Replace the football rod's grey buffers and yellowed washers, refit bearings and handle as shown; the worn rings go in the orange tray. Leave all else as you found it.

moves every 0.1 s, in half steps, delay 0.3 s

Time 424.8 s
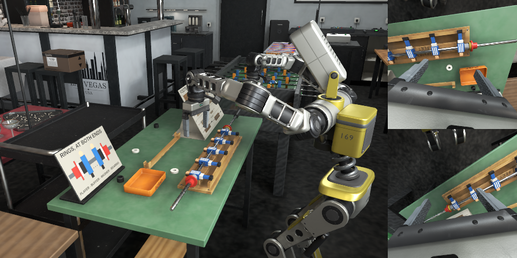C521 R568621638500600500437500422110e627579677 L502624563500600500437500422110e545571505

hold
B501500506
B504500520
B507500538
L499502497 B509500551
R499500497 B510501556
R499500497 B509501553
B507500541
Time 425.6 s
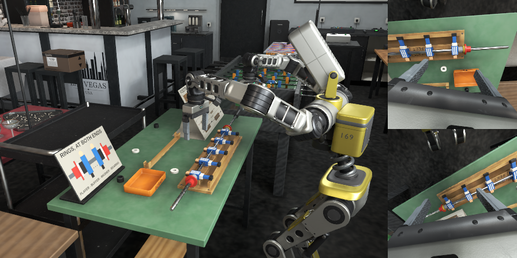C521 R560621631500600500445500416110e615579676 L501624550500600500445500416110e551571497

B504500523
R503500504 L501498503 B505500509
B513500509
R499500502 B526500520
B540501532
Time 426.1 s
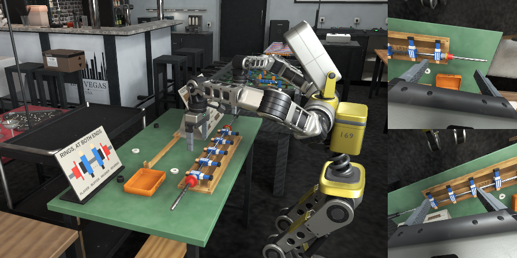C521 R550621622500600500457500410110e599579673 L503624533500600500457500410110e558572487

R496502500 B551502540
L498502499 B558503545
B560503547
R499500497 B558502547
B553502543
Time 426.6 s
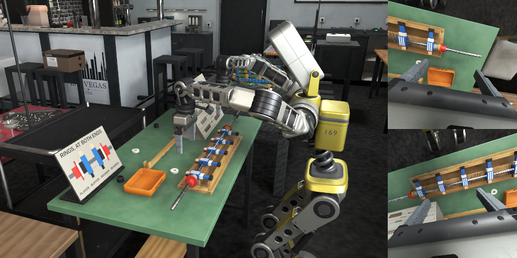C521 R524621619500600500468500405110e566579676 L488624525500600500468500405110e549572486

B544502536
B533501527
B520500516
R503498504 L501498503
hold
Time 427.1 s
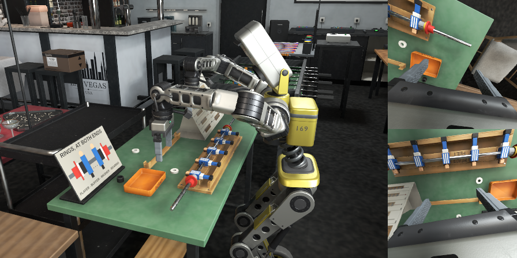C521 R493621611500600500482500402110e527579674 L472624513500600500483500402110e538572484

hold
hold
hold
hold
hold
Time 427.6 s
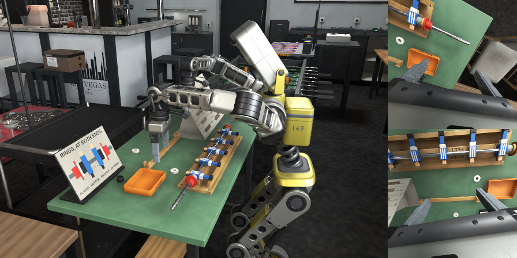C521 R492621611500600500483500401110e525579674 L471624512500600500483500401110e537571484

hold
L501500498
L503498495
L505498489
L505498485502502501500e512498495
L508496479e517496493
L512494477502502501500e521498490
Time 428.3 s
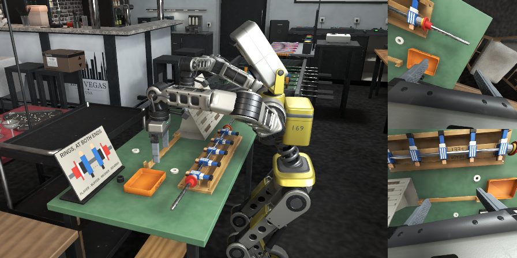C521 R492621611500600500483500401110e525579674 L472624511500600500484500401110e538572483

L513498473504504502500e526500488
L515498470504504502500e527502486
L519498467504504502500e528506485
L521500466505506503500e532506485
L523504467506508501500e533510483
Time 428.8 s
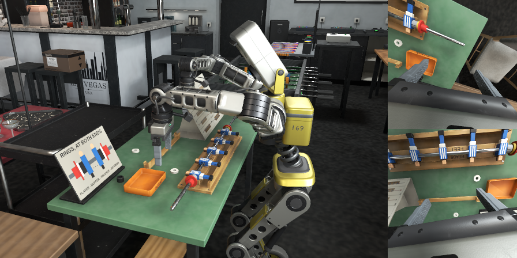C521 R492621611500600500483500401110e525579674 L475623504498600503480503402110e544572480

L523506467508508502500e533512483
L525508468510508503500e536516482
L526512470510510503500e536518482
L528516476512514504500e534522481
L527520482514516503500e534526481
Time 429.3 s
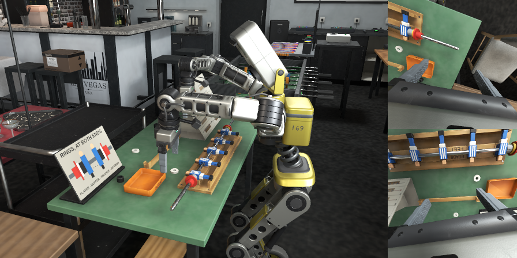C521 R492621611500600500483500401110e525579674 L481624495496599511473509404110e554575475

L525524486514516503500e529530483
L522526491515518505500e524534483
L521528499517520506500e524538483
L519530507517524506500e519540485
L515532514517526506500e511540487
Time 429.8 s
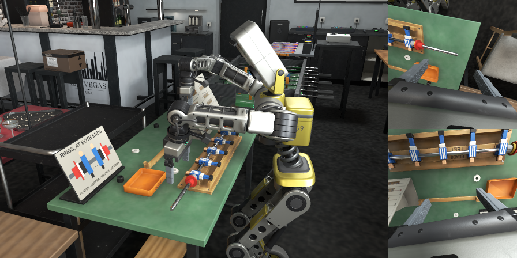C521 R492621611500600500483500401110e525579674 L488630490495597525459521411110e562583470

L510532521519526507500e508542488
L509530527520528510500e501546489
L506528532519532512500e502540492
L504524538517534511500e496538494
L501522543516534512500e487536496
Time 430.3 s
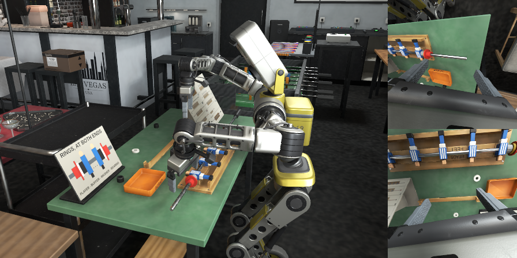C521 R492621611500600500483500401110e525579674 L492638495496590543437531429110e566595466

L499520547516534512500e484534496
L499516547513534513500e481532497
L498512548513534515500e480526499
L498508548513534515500e480520499
L499506547511534514500e478516500
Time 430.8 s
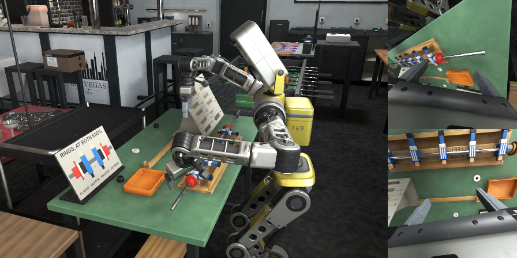C521 R492621611500600500483500401110e525579674 L492644507502583556414530459110e562604465

L498502544511532514500e477512502
L499500542509532513500e476510504
L501500538507530512500
L501500534506528514500
L502498532505526513500
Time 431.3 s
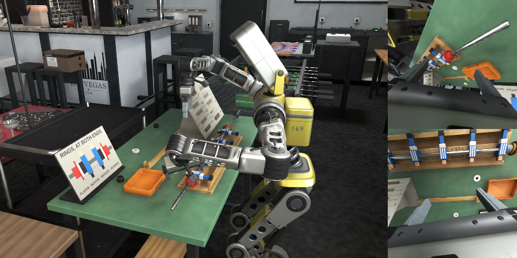C521 R492621611500600500483500401110e525579674 L492645519510577563402520491110e556608466

L502496528504524511500e480498504
L501496525504522511500e480498504
L503498521502520510500e485500504
L503498517503518508500e486502502
Re501500498 L502496514503516508500e489486504
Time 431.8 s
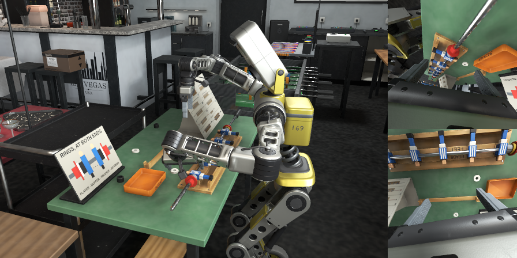C521 R492621611500600500483500401110e525578674 L492645528517576563402508516110e550609467

L503496513501512507500e491486505
Re501500498 L501494512501512507500e492484503
L503496508500510504500
L502498505501506503500
hold
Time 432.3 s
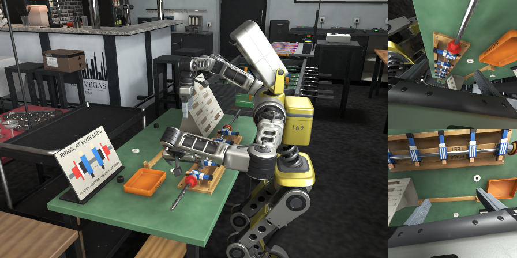C521 R492621611500600500483500401110e525578674 L493644532520576561404501530110e547607468

L500500500499502502500
hold
L500500500500500500500
hold
R501502503500504500460
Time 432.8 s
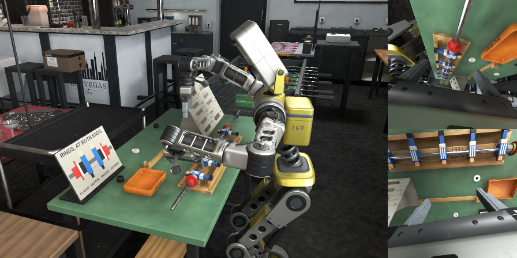C521 R492621611500600500483500401110e525578674 L493644532521577560406500533110e547607468

R513516524500526500460
R529532550500552500471
R541544574500576500500
R548552588500594500500
R551550595500602500500
R553544595500602500500e572510585
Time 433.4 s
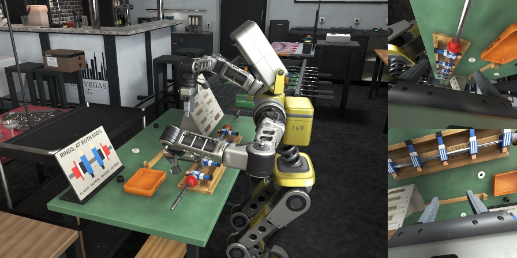C521 R496626618500600500457500410066e529580685 L493644532521577561406500533110e547607468

R553538595503602499500e578510577
R554532594503602499500e583518572
R554528594503602499500e588524566
R553524595503602499500e593528560
R553520595504602497500e595536551
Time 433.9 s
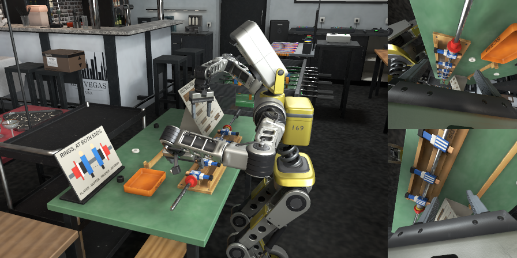C521 R510638644500600501401500483066e550584708 L493644532521577561405500533110e547607468

R555516596504602496500e594542540 L500500500
R555512596505600494500e594548531
R556510595506600492500
R556508595506602492500
R554506594505602489500
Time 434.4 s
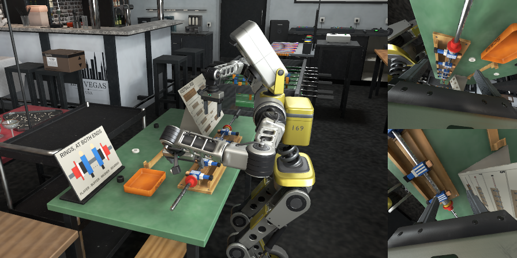C521 R526644670503600502431501572066e577595721 L493644532521577561405500533110e547607468

R554504594502602487500
R553502591498600486500
R549500582497590487500
R542500572497580487500
R541500571493578488500e546508487
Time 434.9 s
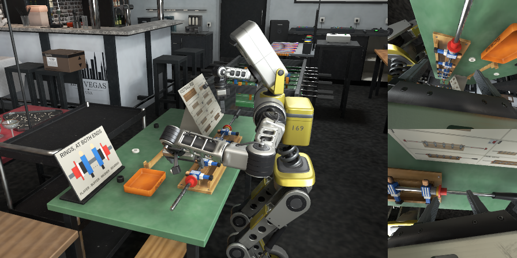C521 R541646695513599496520502598066e601611722 L493644532521577561405500533110e547607468

R544500578488586488500e550494485
R548498584486594488500e554490482
R547498586482598491500e552480481
R542498581479594494500e547464481 Le500502500
R535498573479584498500e537454483 Le500504500
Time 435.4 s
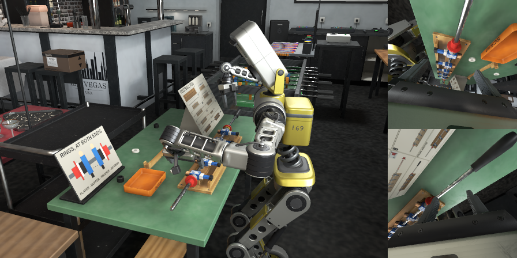C521 R553647716513596476586502552066e616614718 L493644532521577561405500533110e547607468

R528498561484568501500e529452483 L500500500
R520498546489548499500e514466489 Le499498502
R511498528494530499500
R505500513497514501500
hold
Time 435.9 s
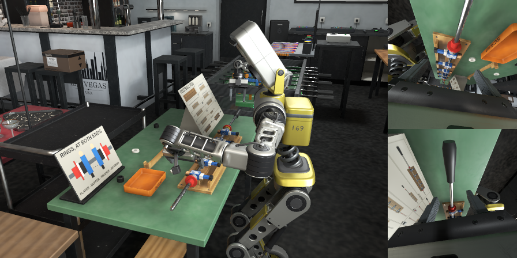C521 R564646736489589456597501476066e625604714 L493644532521577561405500533110e547607468

hold
R503526508505498498486 L502530505500500500460
R505552516512498495500 L505562509500500500460
R507572521517500493500 L505582512501500498460
R508578524519500494500 L505588513500498500471
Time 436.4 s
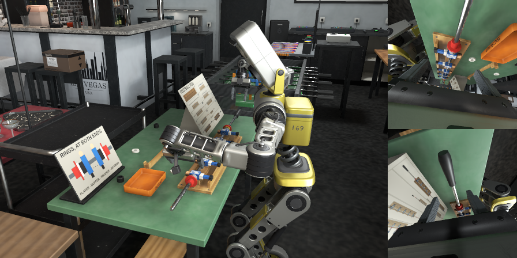C521 R565646739484588456594500467066e625603713 L493644533521577561405500533110e547607468

R507568517513500497500 L505578512
R505554509e499512502 L506558510500500500500
R501540503e496508503 L505540513
R499528502e495502502 L504524515e492498503
R502516501e497502501 L503512508e495494502
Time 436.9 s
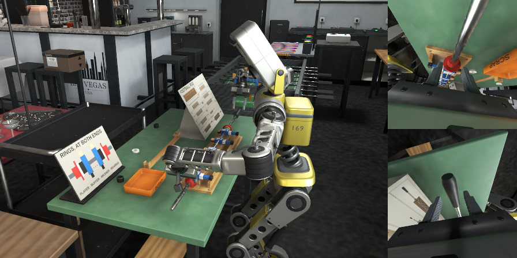C521 R567665744489594467595500467052e625604713 L495666536521576561405500532045e545609469

L501502503
hold
R500498500501500498460 L500500500500500500460
R500498500501500498460 L500500500500500500460
R498500499500500500466 L500500500500500500470
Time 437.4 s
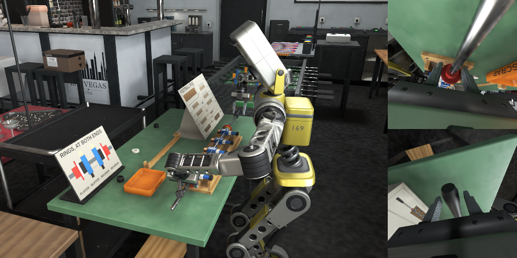C521 R567670744488594467595500467052e625604714 L495670538521576561405500532045e544609469

hold
hold
R500500500
hold
hold
hold
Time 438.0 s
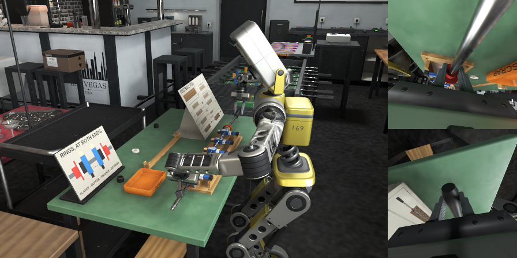C521 R566670744489594468595500467032e625604714 L495670538521576561405500532026e544609469

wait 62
R502500505 L489500468
R505500513 L477500433
R508500524 L469500409
R514500540 L466500401
R516500548 L466500398
R520500559 L465502395
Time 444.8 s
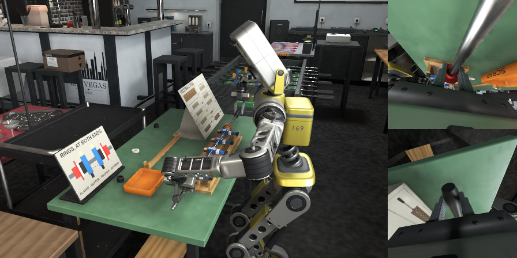C521 R567670747489594468594500467032e623605714 L491670526521576561405500532026e545609469

R522500564 L465500395
R517500564 L464500397e459496515
R494500553 L463502404e449496522
R465502534 L466502416496502504500e446500527
R443504503503500499500 L463500453487512518500e471496517
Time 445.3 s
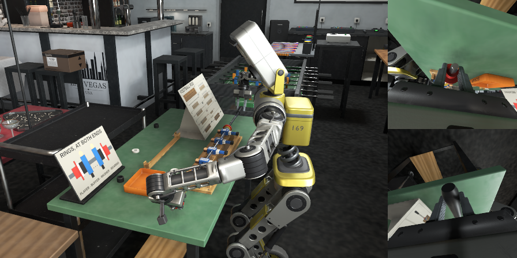C521 R572670763488594467595500467032e614606719 L481670497521576562405500532026e539609471

R435506470504500500500 L461500494476522531500e502486501
R441506439505500498500 L454500524468530542500
R452508425505500498500 L450500538465534548500
R469514440 L452498539464536549500
R484520465 L456496534464536551500
